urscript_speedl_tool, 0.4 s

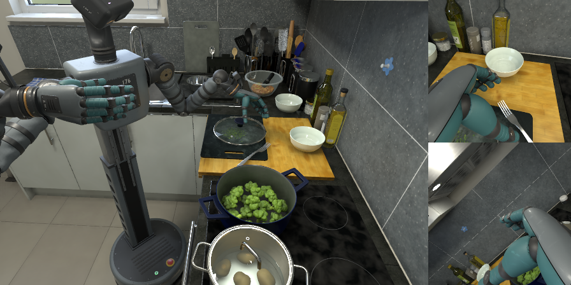R -211 227 514, 69 12 72, 73 -10 -68, 96, tips 15 -12 123, 21 106 124, 4 106 125, -13 107 122, -28 104 102. L 176 552 941, 26 80 -54, -91 1 -42, 88, tips 15 5 125, 21 -98 126, 3 -98 125, -13 -98 122, -28 -99 105. Camera 722, 0 59 81, 100 0 0

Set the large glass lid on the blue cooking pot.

speedl(in_tool([0.000, -0.001, 0.000, 0.00, 0.00, 0.00]), a=5) # right
rq_move(0) # right
set_thumb([0.000, 0.000, 0.000]) # right
set_index([0.000, 0.000, 0.000]) # right
set_middle([0.000, 0.000, 0.000]) # right
set_ring([0.000, 0.000, 0.000]) # right
set_little([0.000, 0.000, 0.000]) # right
speedl(in_tool([-0.198, -0.009, -0.117, 0.13, 0.05, -0.21]), a=5) # left
rq_move(21) # left
set_thumb([0.000, 0.000, 0.000]) # left
set_index([0.000, 0.000, 0.000]) # left
set_middle([0.000, 0.000, 0.000]) # left
set_ring([0.000, 0.000, 0.000]) # left
set_little([0.000, 0.000, 0.000]) # left
